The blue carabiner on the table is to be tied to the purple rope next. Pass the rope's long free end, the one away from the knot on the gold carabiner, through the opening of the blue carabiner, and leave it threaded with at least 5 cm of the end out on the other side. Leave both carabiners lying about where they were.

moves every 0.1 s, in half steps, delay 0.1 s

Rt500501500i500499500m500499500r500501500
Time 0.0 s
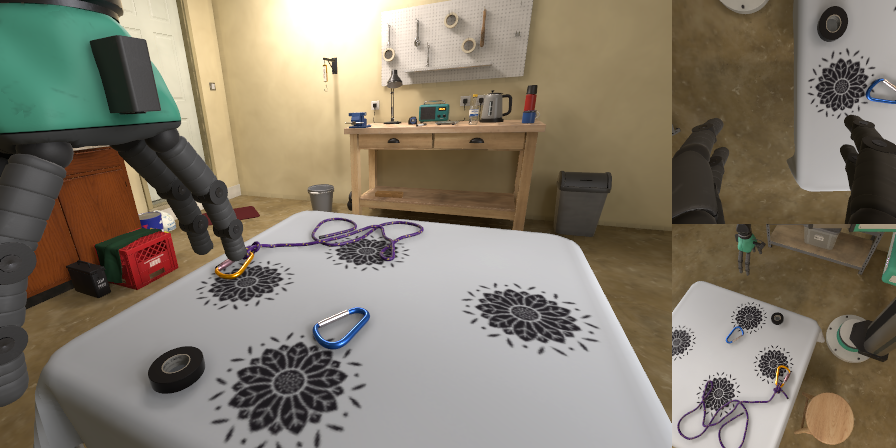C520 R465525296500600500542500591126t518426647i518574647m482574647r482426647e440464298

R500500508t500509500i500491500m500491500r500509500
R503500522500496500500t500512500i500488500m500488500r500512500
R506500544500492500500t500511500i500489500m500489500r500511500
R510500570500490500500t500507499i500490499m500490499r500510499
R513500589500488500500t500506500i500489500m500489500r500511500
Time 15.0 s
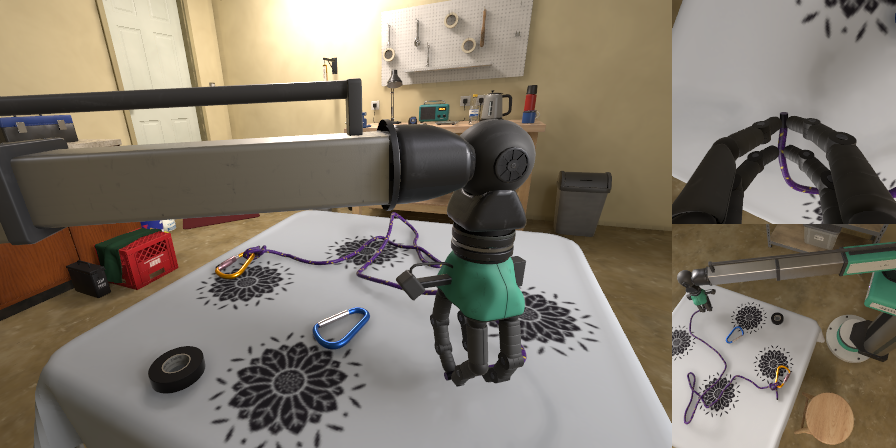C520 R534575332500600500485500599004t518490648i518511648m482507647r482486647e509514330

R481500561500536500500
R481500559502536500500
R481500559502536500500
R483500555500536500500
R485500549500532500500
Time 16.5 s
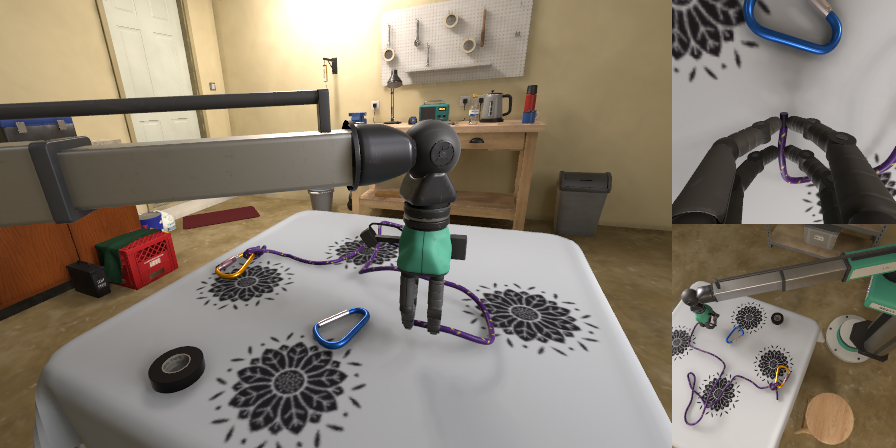C520 R527578354500600500531500595004t518490648i518511648m482507647r482486647e503516350

R500546500e500544500
R500540500e500540500
R500524500e500526500
R500508500
hold
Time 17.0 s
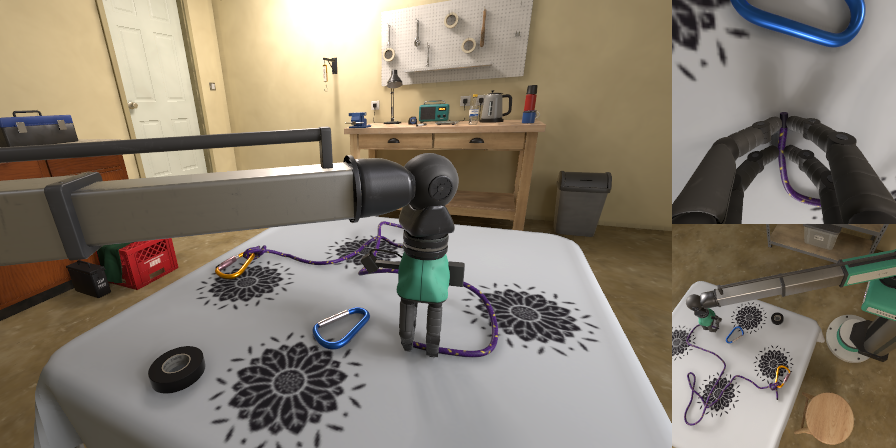C520 R527586354500600500531500595004t518490648i518511648m482507647r482486647e503524350

hold
hold
hold
hold
Rt500509496i500487494m500489494r500512495
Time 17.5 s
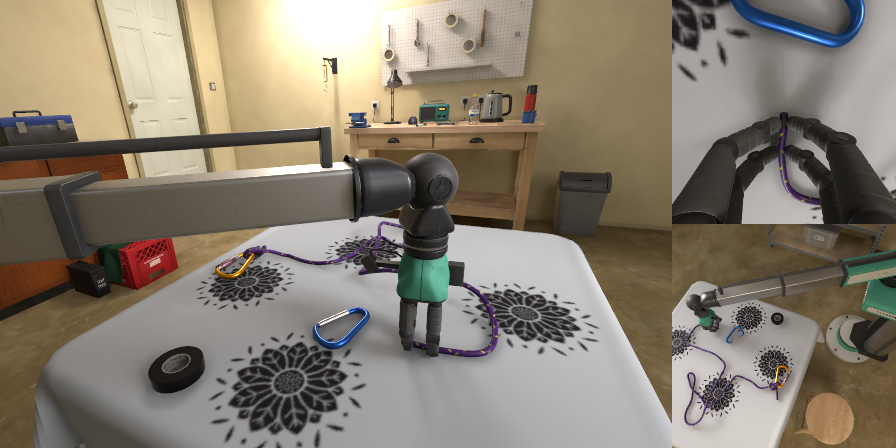C520 R527586354500600500531500595004t518490648i518511648m482507647r482486647e503524350

Rt500500498i500497497m500500498r500504498
Rt500493499i500505499m500509499r500497499
Rt500492499i500507499m500511499r500495500
Rt500492500i500508500m500510500
Rt500497500i500504500m500505500
Rr500499500
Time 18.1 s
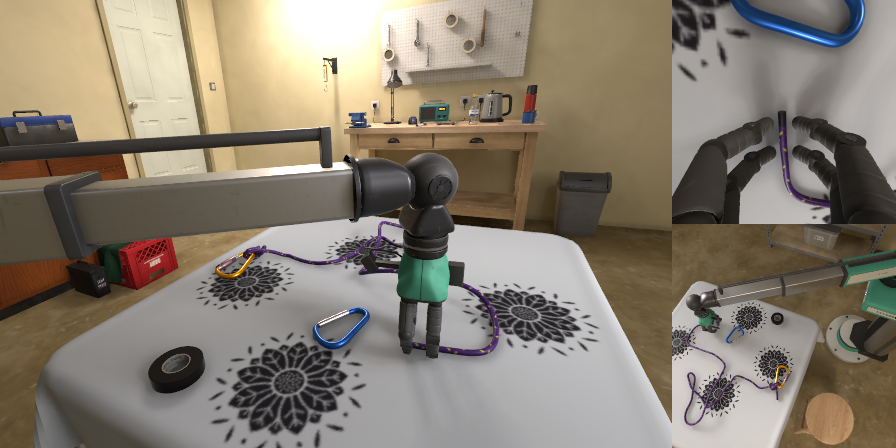C520 R527586354500600500531500595021t518481646i518518646m482518646r482482647e503524350

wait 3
R500498500
R500486500e500486500
R500470500e500470500
R500460500e500462500
R500464500e500464500
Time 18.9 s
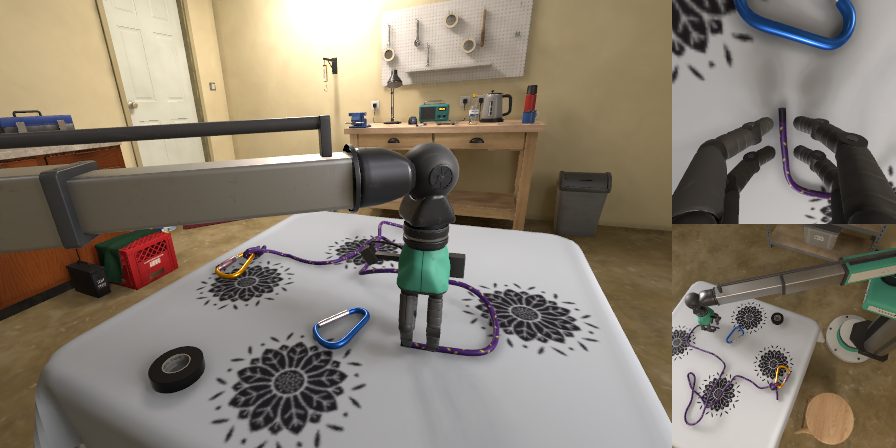C520 R527580354500600500531500595021t518482646i518518646m482518646r482482647e503519350

R500478500e500478500
hold
hold
hold
hold
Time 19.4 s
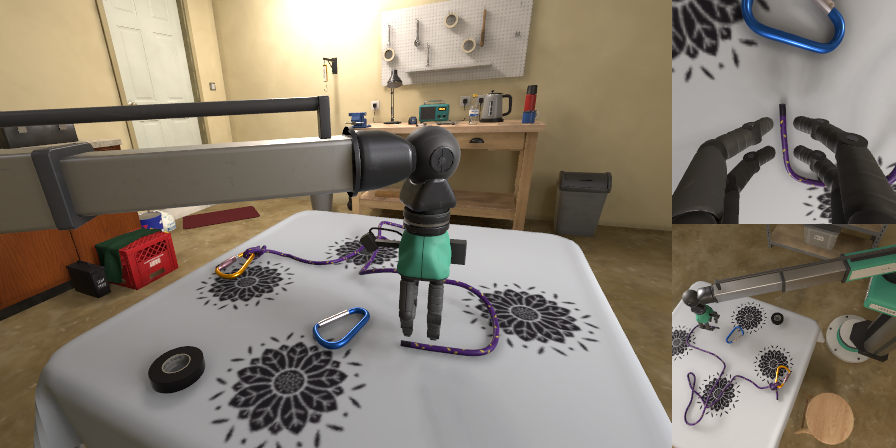C520 R527577354500600500531500595021t518482646i518518646m482518646r482482647e503516350

hold
Rt500492503i500508503m500508503r500492503
Rt500474505i500526505m500526505r500474505
Rt500456503i500544503m500543503r500456503
Rt500457497i500546497m500545497r500454497
Rm500531495
Rt500485496m500516496
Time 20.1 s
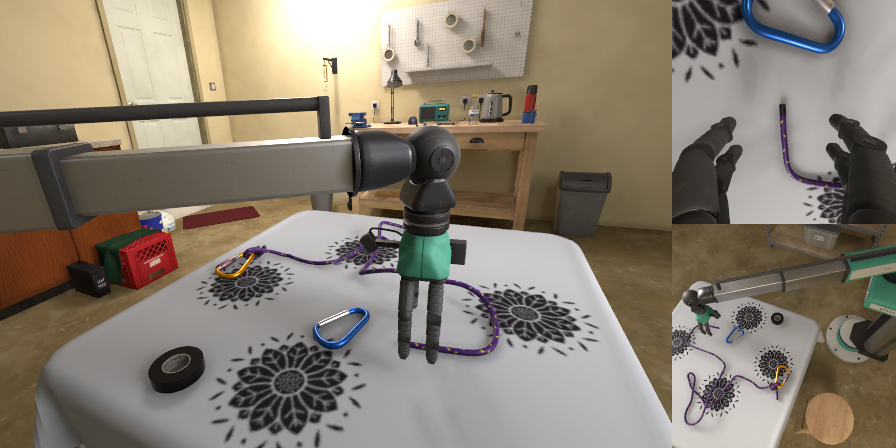C520 R527577354500600500531500595121t518431648i518569649m482568648r482431649e503516350

hold
Ri500502499r500498499
Rt500507500i500497499m500496499r500503499
R498500502500504500500t500514500i500489500m500488500r500511500
R496500502500510500500i500488500m500489500r500511500
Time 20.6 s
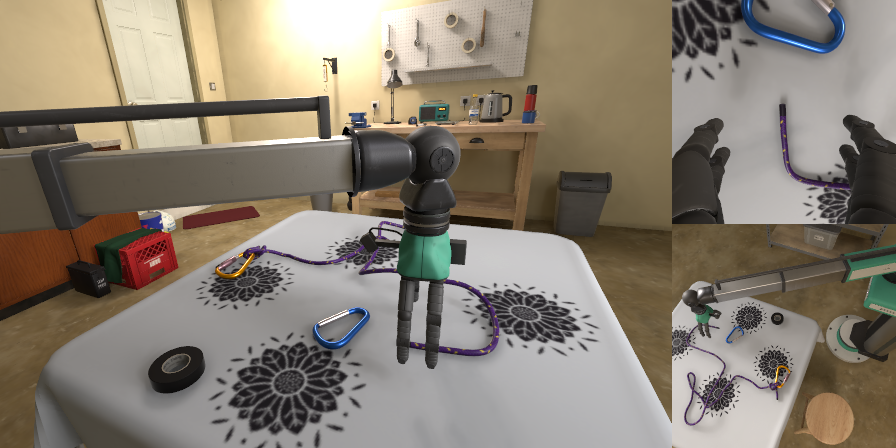C520 R527577354500600500533500595120t518432647i518568647m482568647r482432647e503516350

R490500503500520500500t500509500i500489500m500489500r500511500
R486500505500528500500t500506500i500489500m500489500r500511500
R484500507500532500500t500505500i500489500m500489500r500511500
R484500505500534500500t500505500i500489500m500489500r500511500
R482500505500536500500t500507500i500489498m500489498r500511498
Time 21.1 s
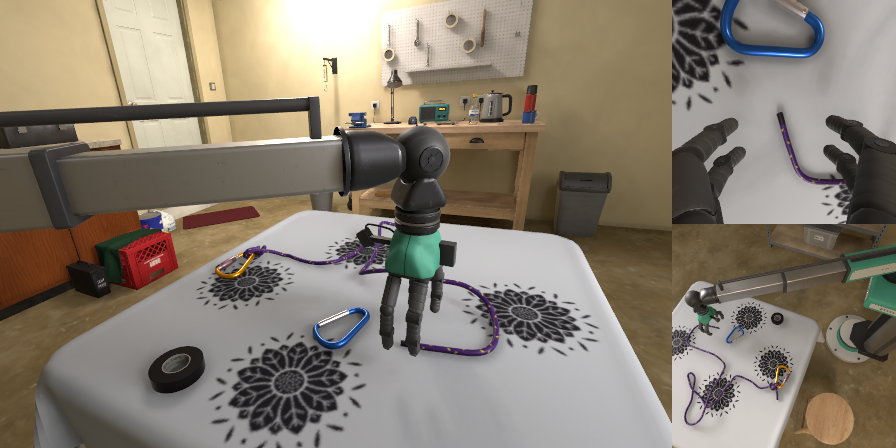C520 R524577355500600500556500583090t518444647i518550647m482551647r482450647e499516351

R482500507500536500500t500508500i500489493m500489494r500511494
R482500507500536500500t500508500i500488488m500488488r500512488
R482500505500536500500t500508497i500488486m500488486r500512486
R482500505500536500500t500509494i500489491m500489490r500511490
R482500505500536500500t500509490i500490495m500490495r500510495
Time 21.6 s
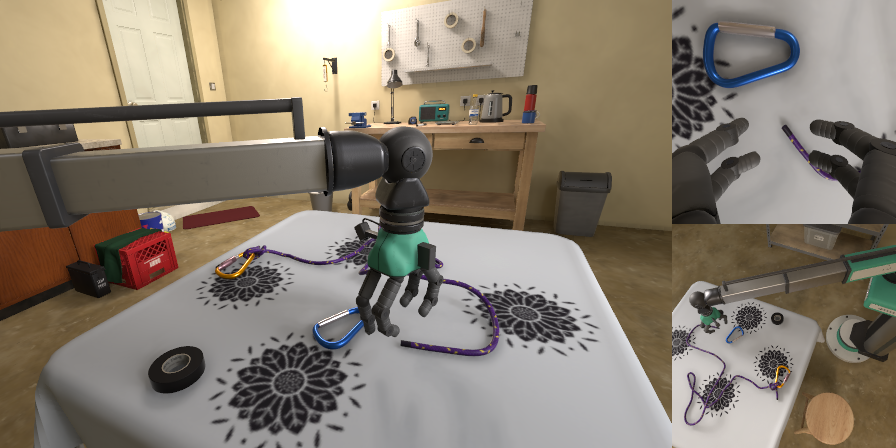C520 R518577357500600500583500556053t518460643i518529631m482529631r482471631e494516352

R484500505500536500500t500512488i500491499m500490499r500509499
R484500505500536500500t500511490i500489500m500489500r500511500
R482500505500536500500t500508494i500495500m500495500r500505500
R482500505500536500500t500506498i500495500m500495500r500505500
R482500505500536500500t500507499
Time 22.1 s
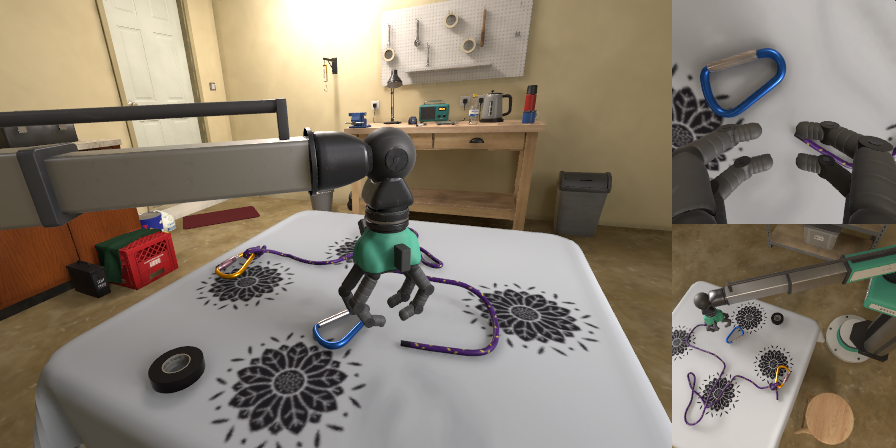C520 R514577358500600500596500527030t518473631i518519631m482519631r482481631e489516354

R482500505500536500500t500506500
R482500507502536500500t500505500
R482500507502536500500t500505500
R482500505500536500500t500501499i500497499m500497499r500503499
R482500505500536500500t500503498i500494497m500494497r500506497
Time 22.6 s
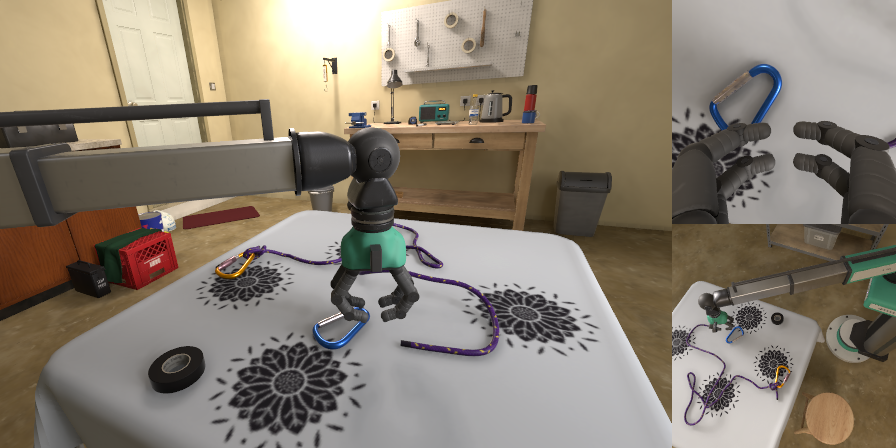C520 R509577360500600500600500492019t518481631i518517631m482516631r482483631e485516355

R482500507500536500500t500502500i500501500m500501500r500500499
R482500507500536500500r500498501
R482500505500536500500i500503501
R484500505500536500500
R484500505500534500500r500499500
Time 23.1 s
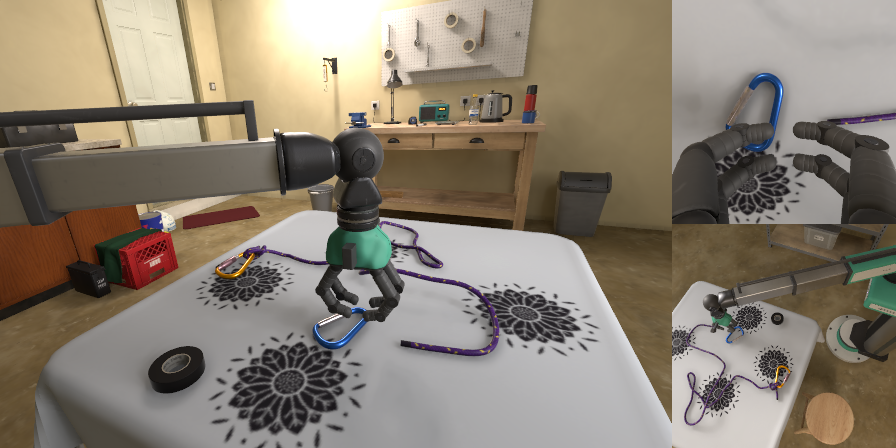C520 R504577362500600500591500458017t518483631i518517630m482517631r482484631e480516356

R486500505500530500500
R490500503500522500500
R494500502500514500500
hold
hold
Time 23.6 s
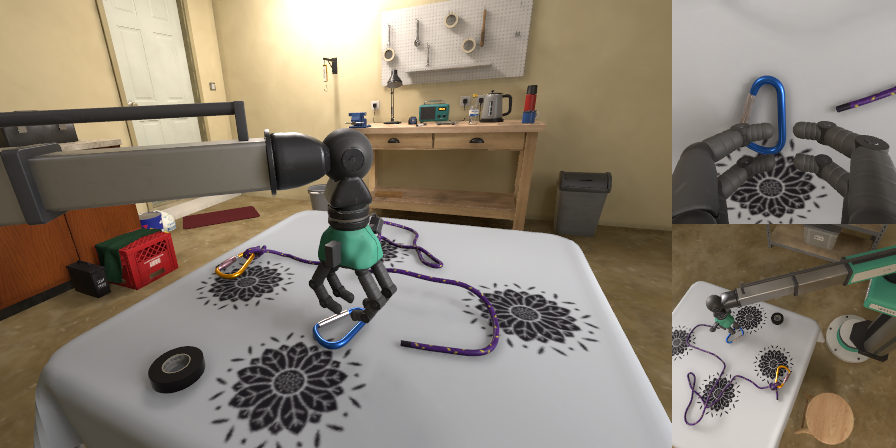C520 R502577362500600500582500443017t518483631i518517630m482517631r482483631e477516357

hold
R494500498500502500500
R490500497
R492500498500502500500
hold
hold
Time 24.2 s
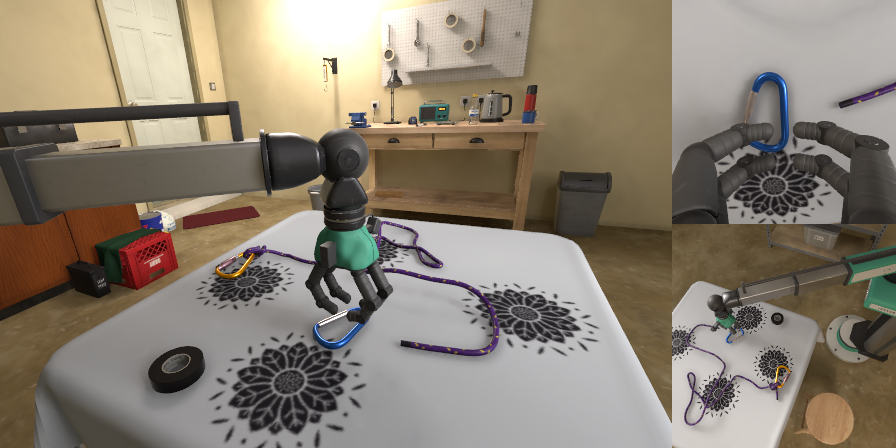C520 R500577362500600500581500441017t518483631i518517630m482517631r482483631e476516356

hold
R500506500
R500518500e502518500
R502536500e502532500
R502546500e502542500
R500550500e502544500
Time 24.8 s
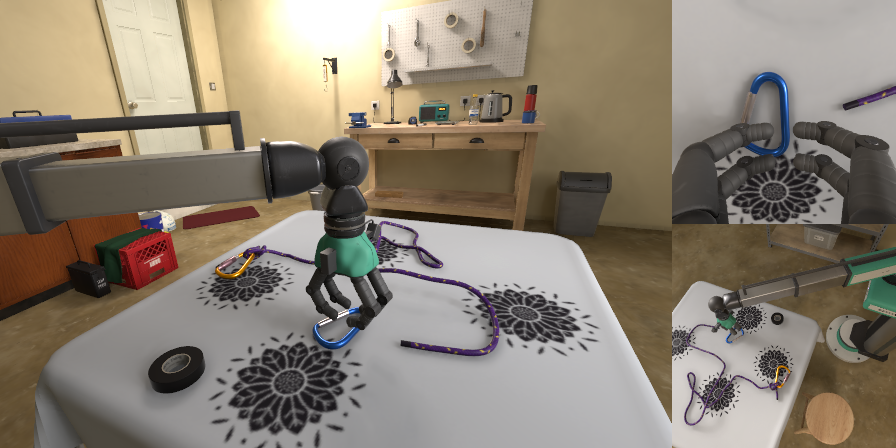C520 R501584362500600500581500441017t518483631i518517630m482517631r482483631e476523356

R498544500e500544500
R500530500e502532500
R500512500
hold
hold
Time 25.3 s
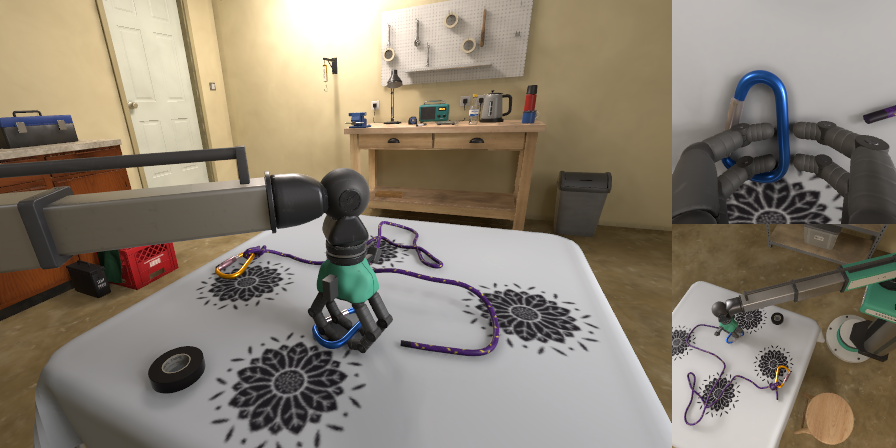C520 R500591362500600500581500441017t518484630i518517630m482517630r482483630e476529356

Rt500505500i500495500m500495500r500505500
hold
Ri500495500m500495500r500505500
Rt500503500i500495500m500495500r500505500
Rt500499500i500499500m500499500r500501500
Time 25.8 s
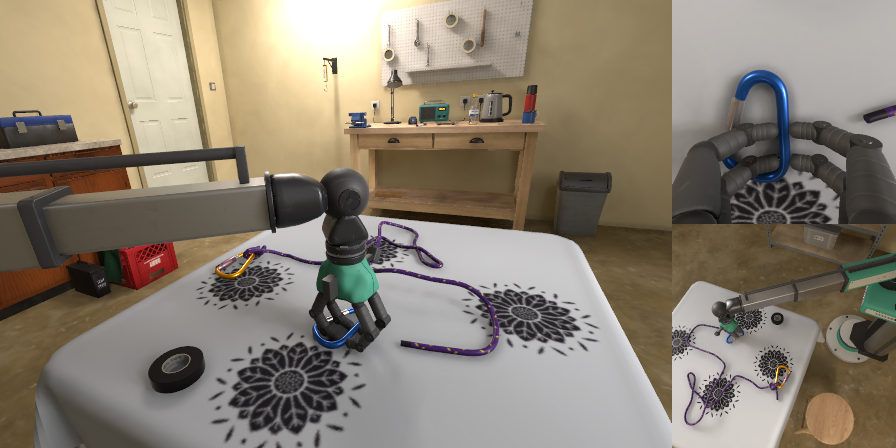C520 R500590362500600500581500441008t518488631i518512631m482513631r482488631e476529356

Rt500502499i500495498m500495498r500504498
Rt500504497i500492496m500492496r500508496
Rt500505497i500492496m500491496
Rm500492496r500508496
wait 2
R500498500
R500486500e502486500
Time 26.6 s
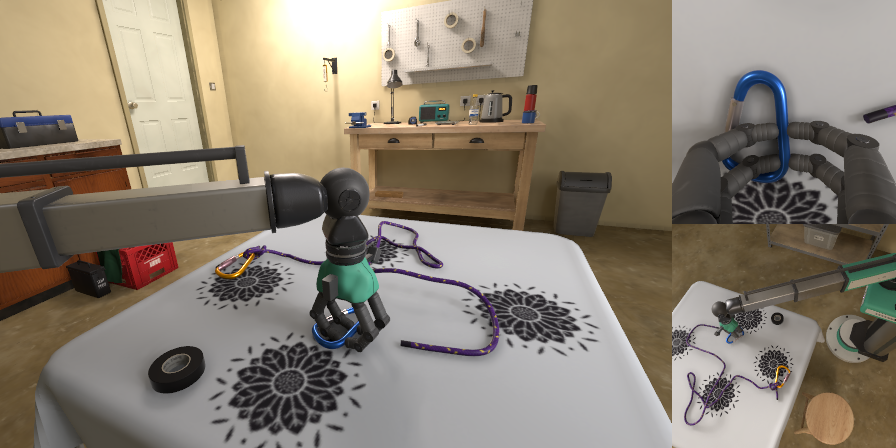C520 R500590362500600500581500441006t518488630i518511630m482511631r482489630e476529356

R500470500e502470500
R500460500e502460500
R500460500e502460500
R500470500e502470500
hold
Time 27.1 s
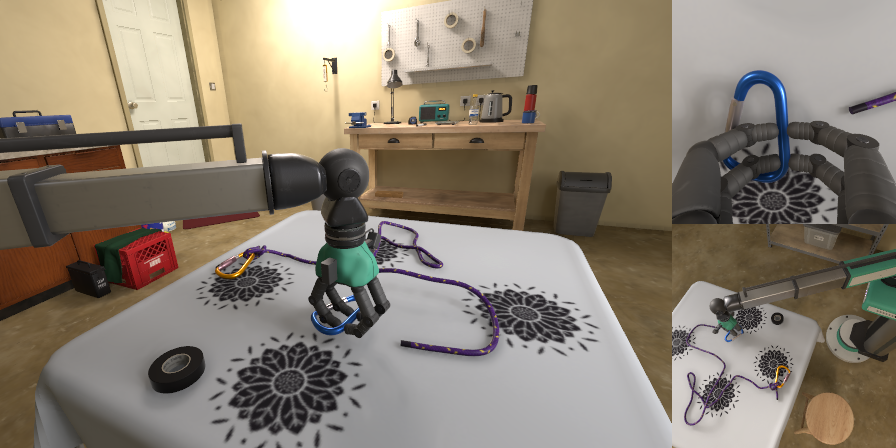C520 R500582362500600500581500441006t518488630i518511630m482511631r482489630e476520356

hold
R502502500
R508500498500496500500
R518500493500492500500
R533500488500486500500
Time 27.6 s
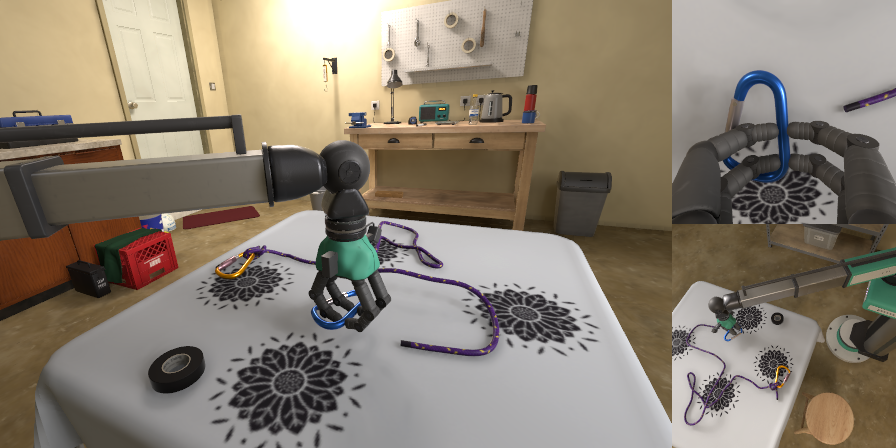C520 R502581362500600500582500443006t518488630i518511630m482511631r482489630e478520356

R547500485500478500500
R557500483500474502500
R561500483500472500500
R563500482500472500500
R561500481500472500500
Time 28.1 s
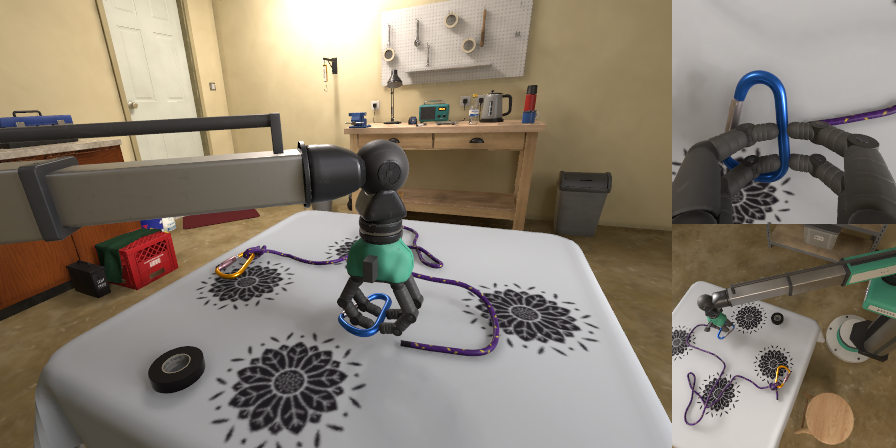C520 R516581357500600500593500463006t518488630i518511630m482511631r482489630e493520352

R559500481500474500500
R551500483500476498500
R537500488500482498500
R522500493500490500500
R510500497
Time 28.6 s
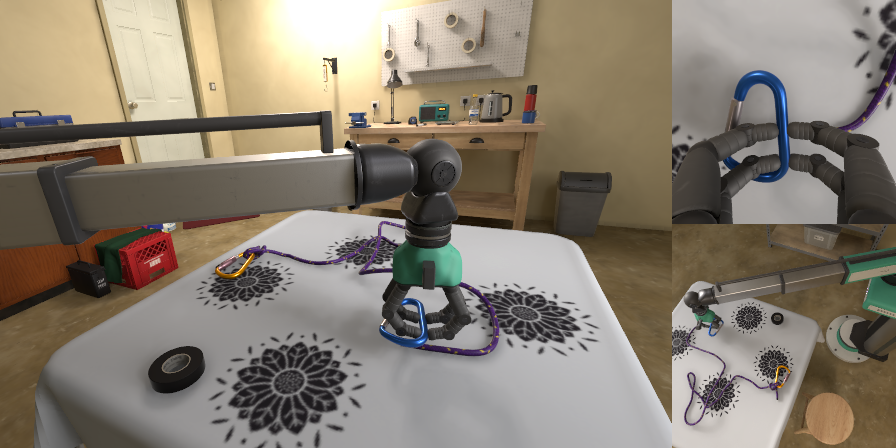C520 R530581353500600500599500484006t518488630i518511630m482511631r482489630e505520349

R504500500500498500500
hold
hold
hold
R498510500e500510500
R498524500e500524500
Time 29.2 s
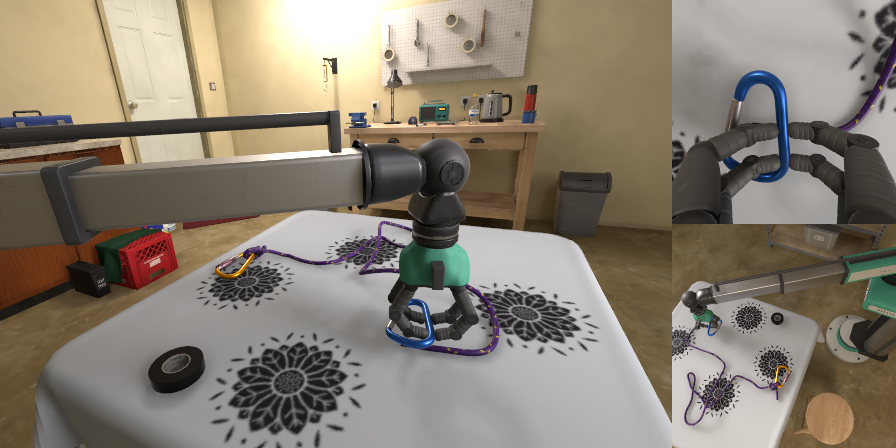C520 R530581353500600500599500485006t518488630i518511630m482511631r482489630e505521349

R500536500e500536500
R502532500e502534500
R500520500e502520500
hold
hold
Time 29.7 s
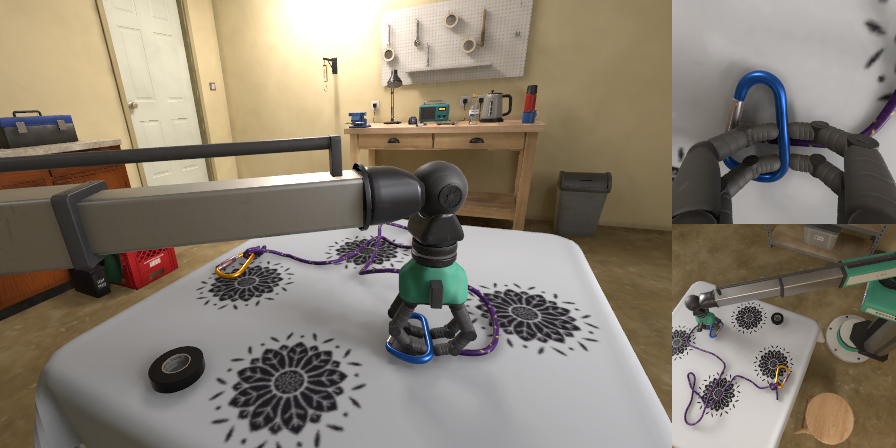C520 R530588353500600500599500485006t518488630i518511630m482511630r482489630e505527349

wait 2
Rt500503498i500495497m500494497r500506497
Rt500501499i500498499m500498499r500502499
Rt500499500i500501500m500501500r500499500
Rt500498500i500502500m500502500r500498500
Rt500497500i500504500m500503500r500497500
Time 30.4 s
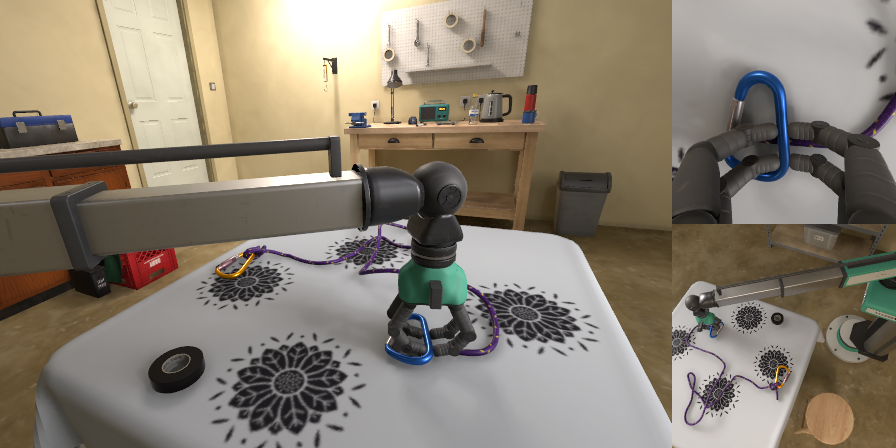C520 R530588353500600500599500485009t518487631i518511630m482512631r482487631e505527349

Rt500497500i500504500m500504500r500497500
hold
Ri500503500r500498500
hold
hold
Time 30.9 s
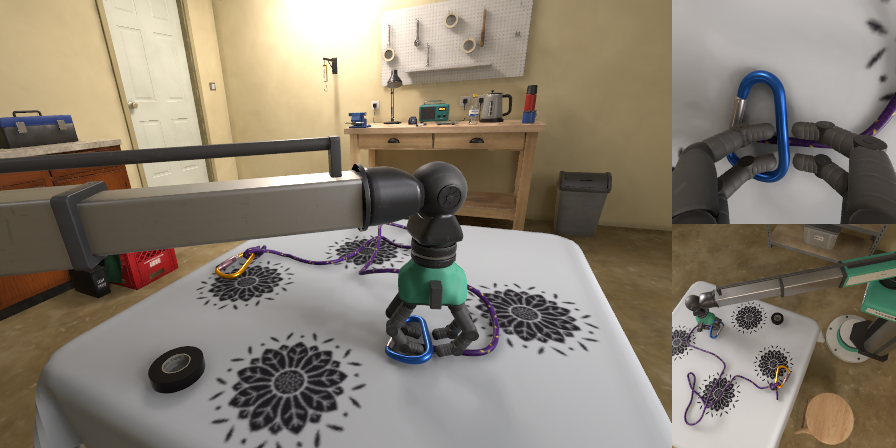C520 R530588353500600500599500485017t518483631i518517630m482517631r482483631e505527349

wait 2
R500498500
R500488500e502488500
R500472500e502472500
R500458500e502462500
R500454500e502456500
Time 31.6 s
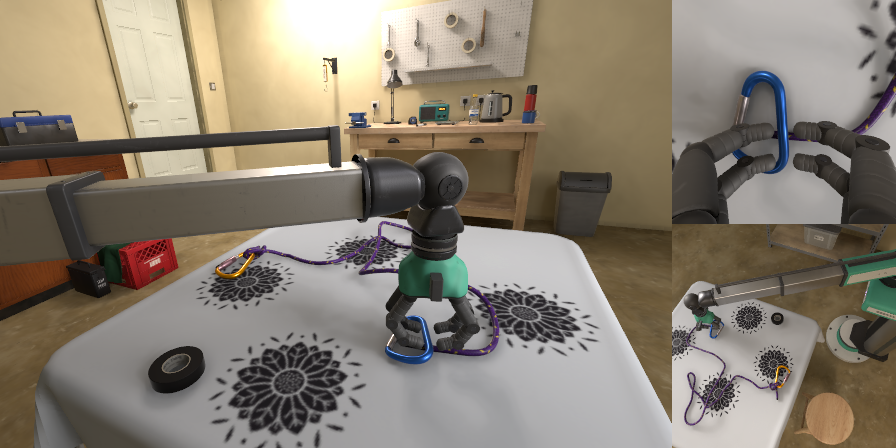C520 R530583353500600500599500485018t518483631i518517630m482517631r482483631e505521349

R500460500e500460500
R500476500e500476500
hold
hold
hold
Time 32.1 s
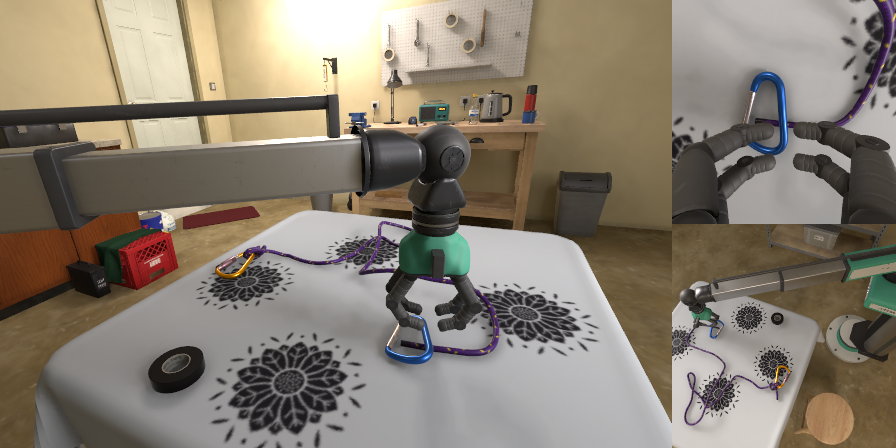C520 R530577353500600500599500485018t518483631i518517630m482517631r482483631e505516349

hold
Rm500501500
Rt500493506i500506506m500507506r500493506
Rt500477515i500524516m500524516r500476515
Rt500460516i500544516m500543516r500456516
Rt500456509i500548508m500548508r500452508
hold
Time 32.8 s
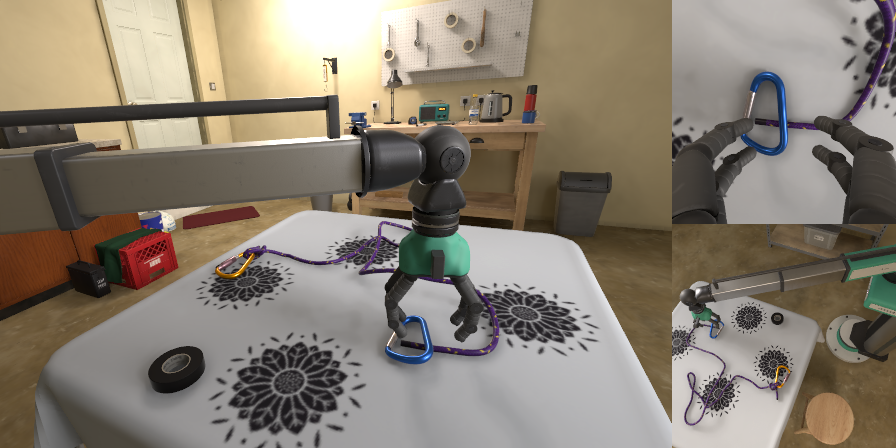C520 R530577353500600500599500485098t518444649i518558649m482558649r482442649e505516349

Rt500482498i500516498m500516498r500484498
Rr500495499
hold
hold
R500500500500496500500t500506500i500495500m500496500r500504500
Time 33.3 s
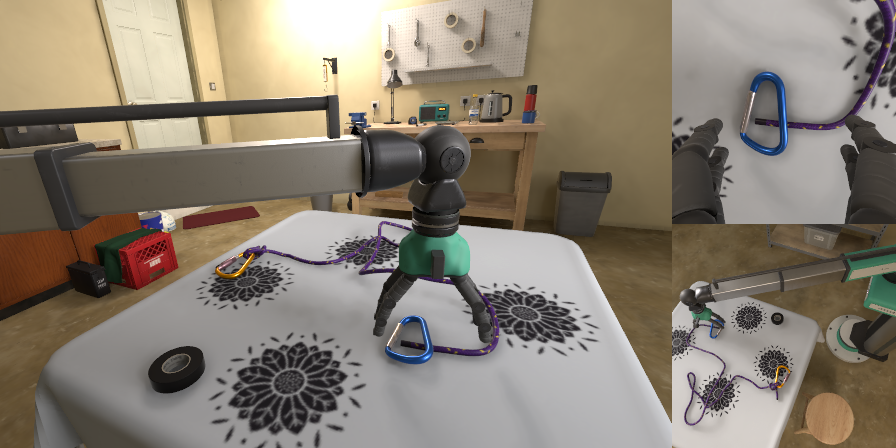C520 R530577353500600500599500485126t518426647i518574646m482574647r482426647e505516349

R498500500500490500500t500513500i500488500m500488500r500512500
R494500502500482500500t500512500i500488500m500489500r500511500
R490500503500476500500t500509499i500489499m500490499r500510499
R490500503500470500500t500506500i500489500m500490500r500510500
R490500503500468500500t500505500i500488500m500489500r500511500
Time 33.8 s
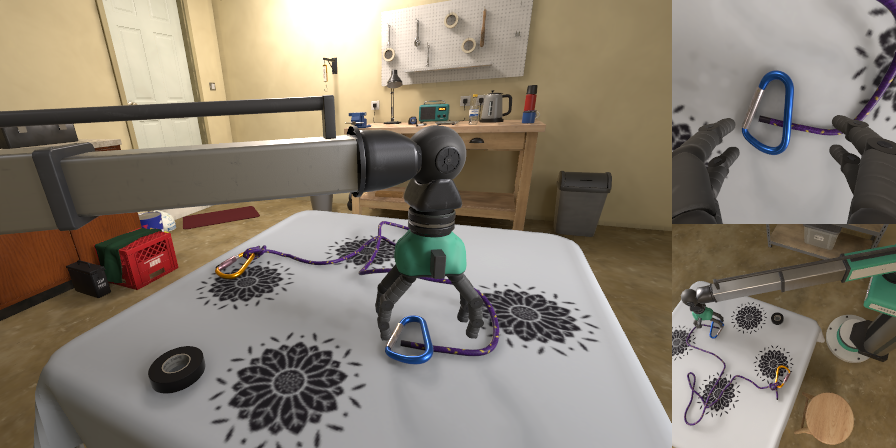C520 R528577353500600500600500507097t518442647i518555647m482556647r482444647e504516349

R488500505500468500500t500505500i500488500m500488500r500512500
R488500505500466500500t500506500i500488500m500489500r500511500
R488500505500466500500t500507500i500488500m500489500r500511500
R488500505500466500500t500508500i500488500m500488500r500512500
R490500505500466500500t500509500i500488500m500488500r500512500
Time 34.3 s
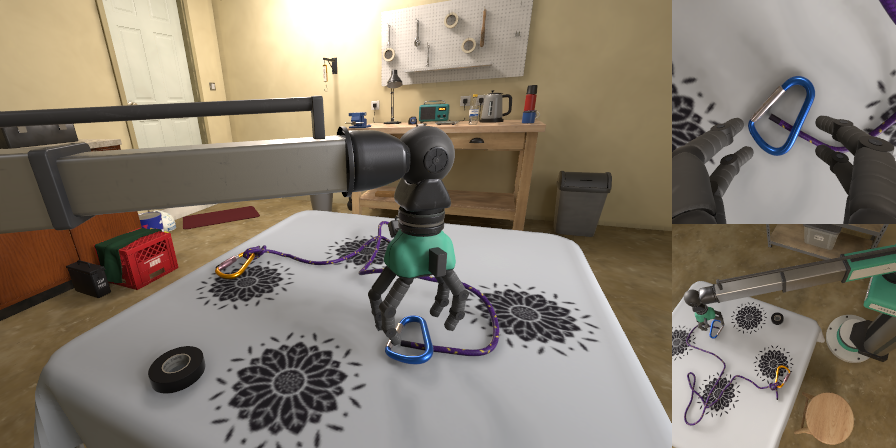C520 R525577355500600500592500538068t518453647i518537647m482539647r482461647e500516350

R490500503500468500500t500509500i500488500m500488500r500512500
R488500503500468500500t500509500i500488500m500488500r500512500
R488500505500466500500t500512500i500488500m500488500r500512500
R490500505500466500500t500512500i500489500m500487500r500513500
R490500503500468500500t500512500i500495500m500494500r500506500
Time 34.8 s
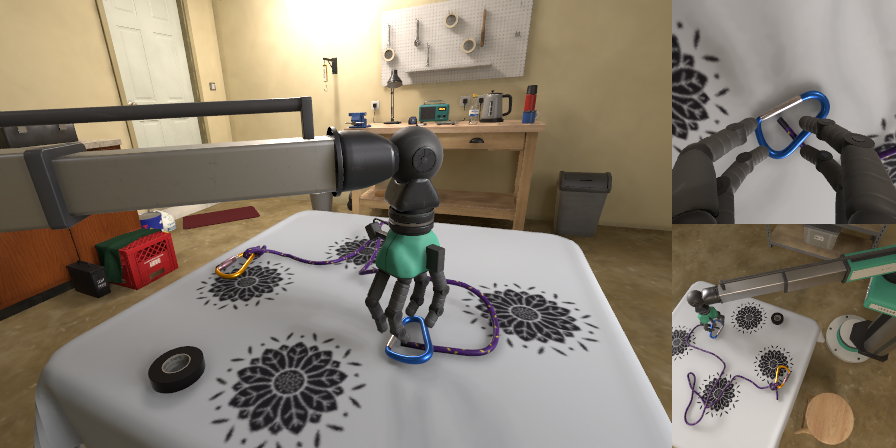C520 R522577355500600500577500563036t518468647i518521647m482522647r482478647e497516351

R488500503500468500500t500512500i500496500m500495500r500506500
R488500505500466500500t500504499i500498499m500497499r500503499
R488500505500466500500t500503499i500492498m500491498r500509498
R488500503500468500500t500504500i500499500m500499500r500501500
R490500503500470500500t500504501
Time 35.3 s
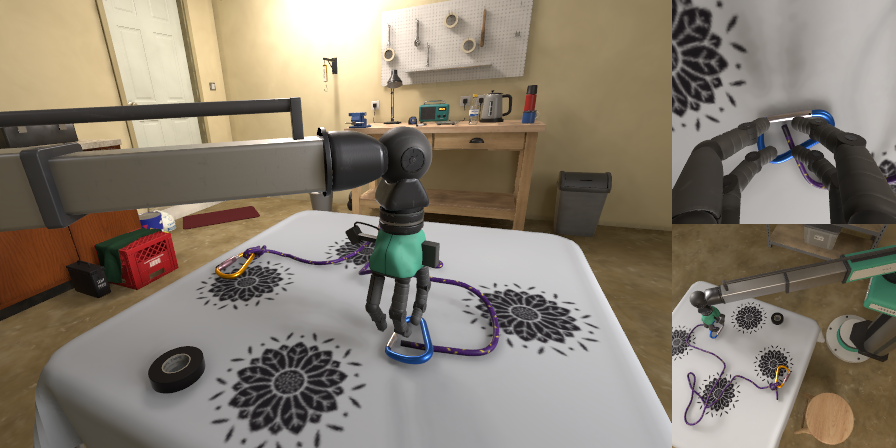C520 R519577356500600500554499584019t518479646i518514646m482514646r482486646e494516351

R492500502500472502500t500504501
R494500502500480502500t500502499i500497499m500497499r500503499
R496500502500488500500t500501500i500501500m500501500r500499500
Rm500501500
hold
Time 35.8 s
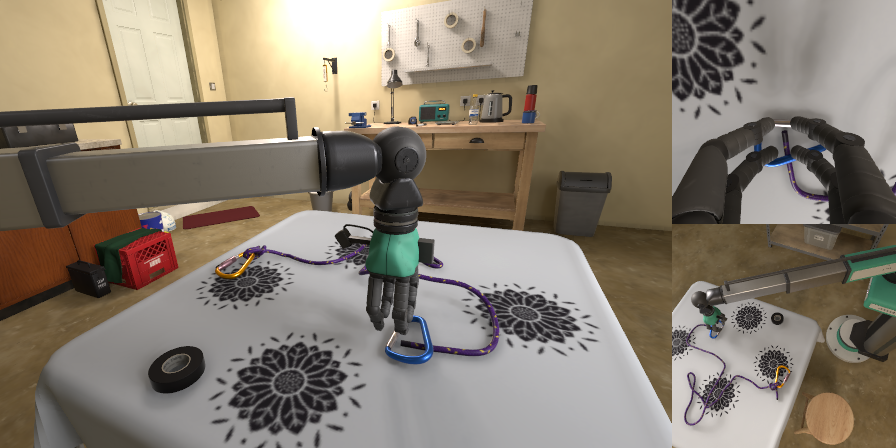C520 R517577357500600500539500592018t518483647i518516646m482517646r482484646e493516352

hold
R500506498
R500518498e500518500
R500534500e500532502
R500540500e500540502
R500536500e500536502
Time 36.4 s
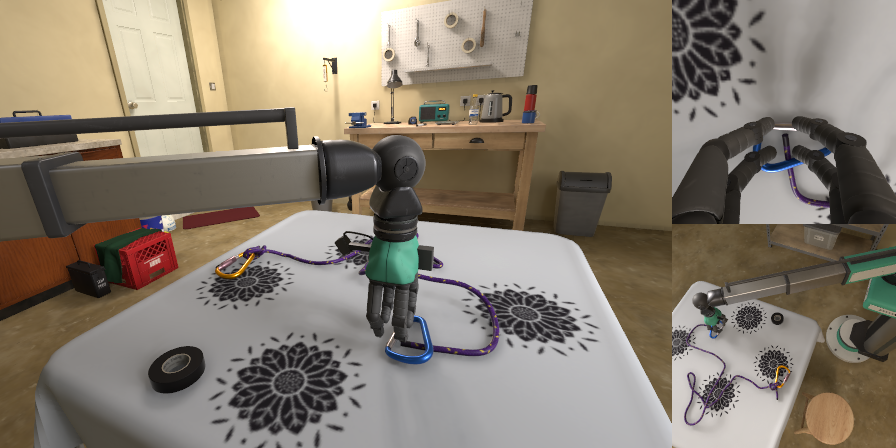C520 R517582357500600500539500592018t518483647i518517646m482517646r482483647e493522352

R500520500e500520502
hold
hold
hold
R500500500
